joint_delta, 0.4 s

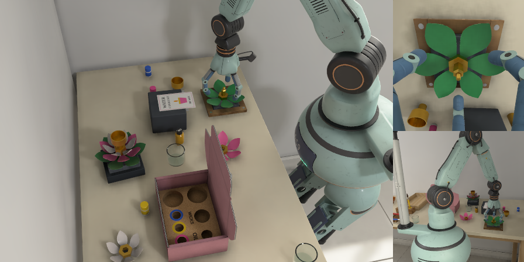R joints 45 27 128 15 21 -120, 247 -272 858, -1 0 -100, 48 88 0, 91, tips 0 -56 147, 45 26 146, -46 26 147. Torso joints 282. Base. Camera 573 826 1830, -15 -68 -72, -98 20 1

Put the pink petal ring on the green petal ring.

R468414526463554581496t500505500i499499500m501499500 B500500500
